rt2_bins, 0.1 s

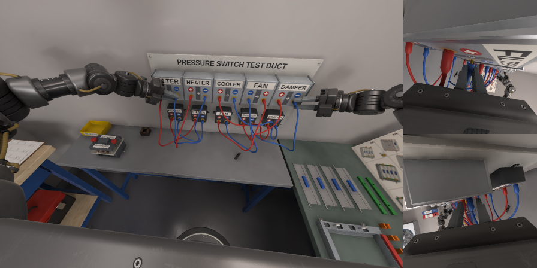R 664 -368 1175, 44 81 -38, 0 -42 -91, 28. L 656 186 1173, 43 -74 -52, 0 -57 82, 12. Base. Head 6 49. Camera 125 8 1534, 66 7 -75, 10 -100 0

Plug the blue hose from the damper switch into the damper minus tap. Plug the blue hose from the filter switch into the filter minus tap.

0 128 128 128 128 128 128 190 128 128 128 128 128 128 254 128 128 128 128 128
